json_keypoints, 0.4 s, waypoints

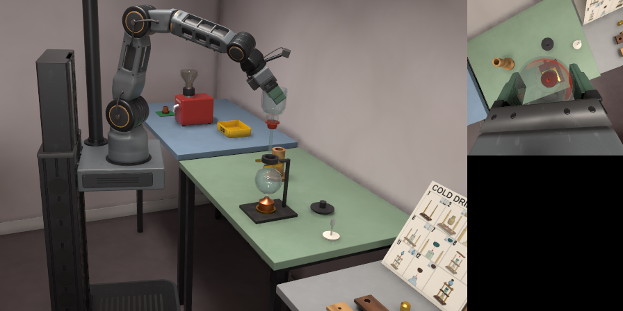R 520 -198 1197, 63 0 -78, 0 -100 0, 78. Base. Camera 76 -1723 1578, 19 92 -35, 98 -19 5
{"arm": {"points": [443.9, -197.5, 1290.0, 519.6, -148.8, 1196.7, 519.5, -246.8, 1196.9]}, "base": [0.0, 0.0, 0.000]}

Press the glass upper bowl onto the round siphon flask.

{"arm": {"points": [446.5, -197.6, 1226.7, 521.5, -156.4, 1132.7, 521.4, -240.4, 1133.3]}}
